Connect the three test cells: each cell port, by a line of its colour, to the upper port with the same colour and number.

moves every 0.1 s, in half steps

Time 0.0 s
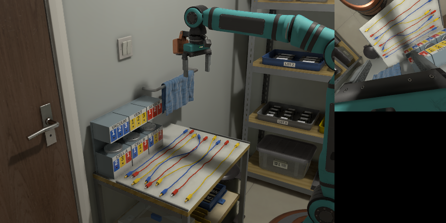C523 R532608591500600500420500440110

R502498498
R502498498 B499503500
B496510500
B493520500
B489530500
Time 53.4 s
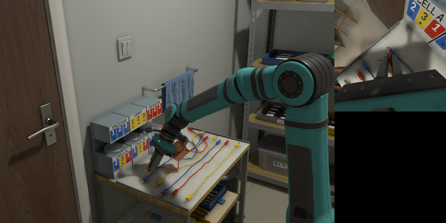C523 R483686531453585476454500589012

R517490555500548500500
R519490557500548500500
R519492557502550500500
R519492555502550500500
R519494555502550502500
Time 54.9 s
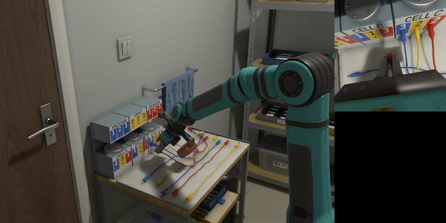C523 R488686567454584528553500585012

R483502513
R492498506500502500500
R496498502
hold
hold
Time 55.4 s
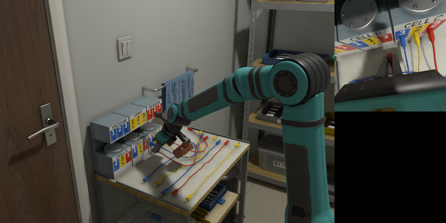C523 R486687569455584530556500583012

hold
hold
hold
hold
hold
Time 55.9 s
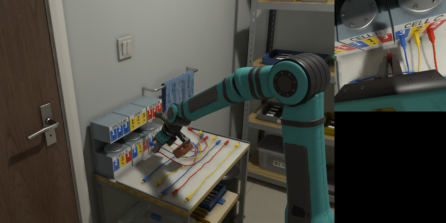C523 R486687569455584530556500583012

hold
R492498506
R481498511500502500500
R475498515
R475496515
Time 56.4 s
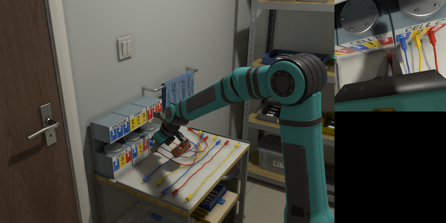C523 R483687571455584530556500583012

R481496513
R485496511
R488498509
R490498507
hold
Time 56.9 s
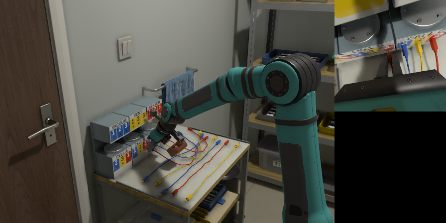C523 R480687573456584530556500583012

hold
R496498502
hold
hold
R490498505
R484498509
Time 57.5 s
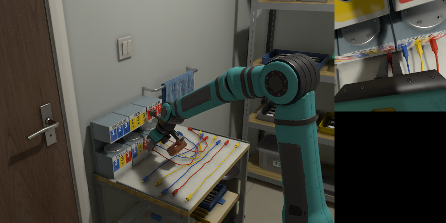C523 R480686574456585530556500583012

R479498513
R477498515
hold
R479500513
hold
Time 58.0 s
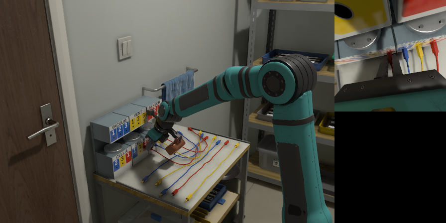C523 R478686574457586529556500583012

hold
hold
hold
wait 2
R492500504
R498500500
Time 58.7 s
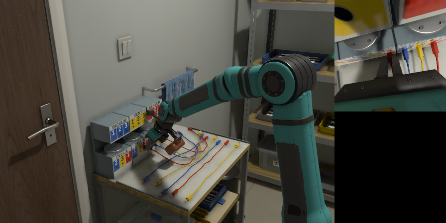C523 R478686574457585529556500583012

R502500498
R504500494
R504498494
R504498494
hold
hold
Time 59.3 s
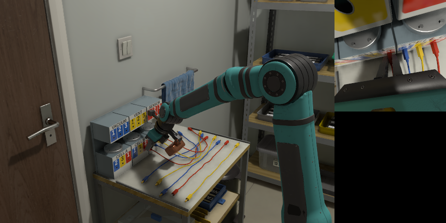C523 R478686574455584531557500582012

R506494494500498500510
R506490494500498500508
R508482494
R508478494500494500500
R515478487500482500500
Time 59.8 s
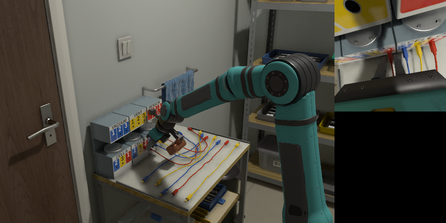C523 R479685574455584530556500583020

R523478477500470500500
R532480470500460500500
R536482464500454500500
R534484460500450500500
R530488455500448500500
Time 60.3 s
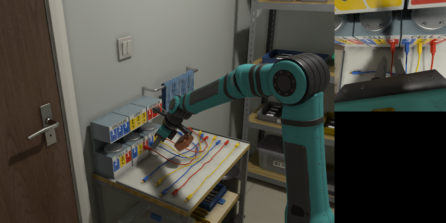C523 R484681569450584519535500594020

R523492451500448498500
R517496449500448498500
R511498444500448498500
R507502442498448500500
R503504442498448500500
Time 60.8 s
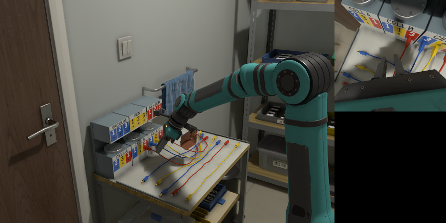C523 R488681558447585498495499600020

R501506440500448500500
R501504440500448500500
R503504440500448500500
R503506440500450500500
R503506442500450498500
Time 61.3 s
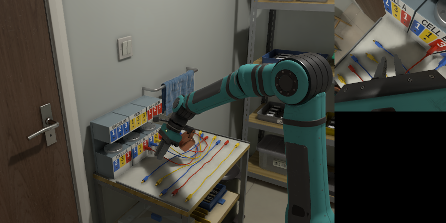C523 R489682546451585479460499592020

R505506440500450498500
R505506442500448498500
R505506442500448500500
R505506442500448500500
R507508442500448500500
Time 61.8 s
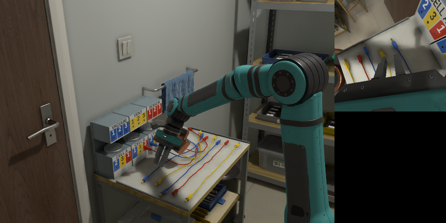C523 R489684534463585464430499571020

R507512446500450500500
R506528458500454500500
R506544470500462498500
R505542484500474498500
R502530492
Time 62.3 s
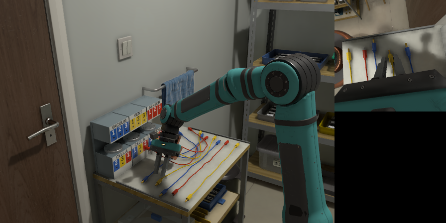C523 R490689526475586455413500548020

R502514496
R502506498
hold
hold
hold
hold
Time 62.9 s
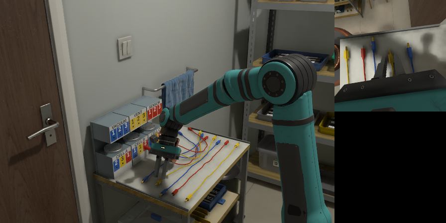C523 R491693526477586454411500545020

R500500500
R500504500
R502508500
R502510500
R502510500
R502510500
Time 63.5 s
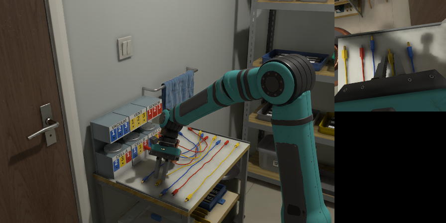C523 R491694526477586454411500545020

R502510500
R500510500500502502500
R500508500
hold
R502500498500500500500
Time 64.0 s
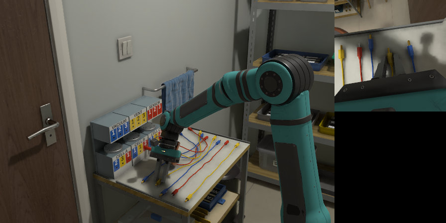C523 R491697526476585454411500546020

hold
R500498498
R500498500
hold
hold
R502498498500500500480
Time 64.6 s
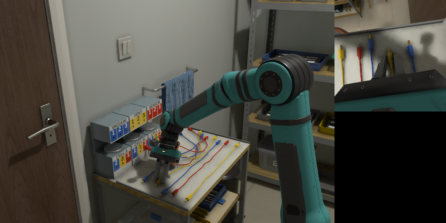C523 R491697526476585454411500546020

hold
hold
hold
R500490500500508500500
R498476500500522500500
R496462504500536500500
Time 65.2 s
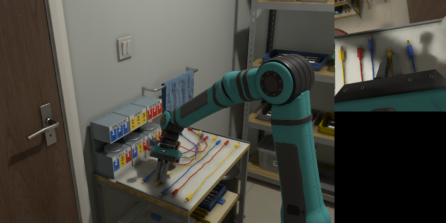C523 R490696526474585455413500549012

R496456506500544502500
R495458512500548502500
R497466518500550502500
R497474526500550500500
R496482532500550500500
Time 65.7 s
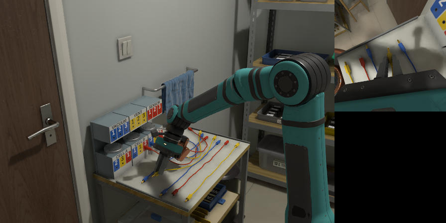C523 R490688529461585465434500575012

R496488536500550502500
R498490538500550502500
R498492538500550502500
R498492540500550500500
R498494540500550500500
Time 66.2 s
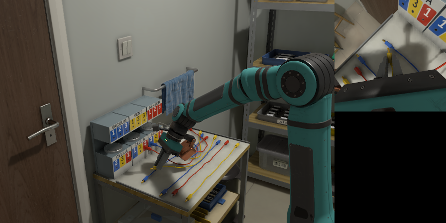C523 R489687537450585481464500593012

R500492540500550500500
R500492540500550502500
R500492540502550502500
R500492540502550502500
R500492540500550500500
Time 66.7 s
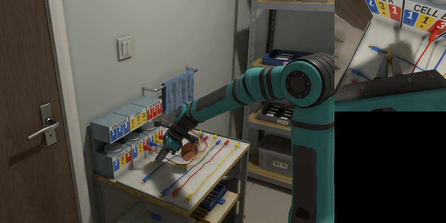C523 R488686545446584499499500600012

R502492540500552500500
R500494540500552500500
R496494542502550502500
R490496542502550502500
R480500543500548500500
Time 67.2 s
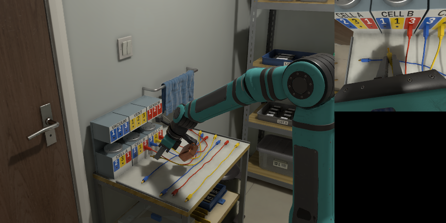C523 R488685553449584516531500595012

R466506544500548500500
R462508538500540500500
R469506526
R483500513
R494498506
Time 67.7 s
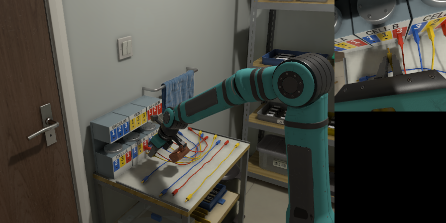C523 R482687561455584530556500583012

hold
R498498500
hold
hold
hold
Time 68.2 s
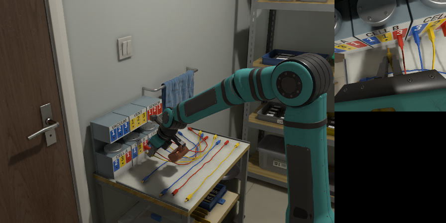C523 R481687561455584530556500583012

hold
R492498506
R481498511
R475498515
R475498515
R481496513
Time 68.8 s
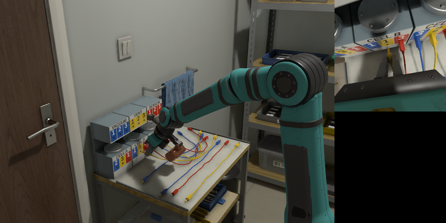C523 R478687563455584530556500583012

R485496511
R488496507
R490498505
R494498504
hold
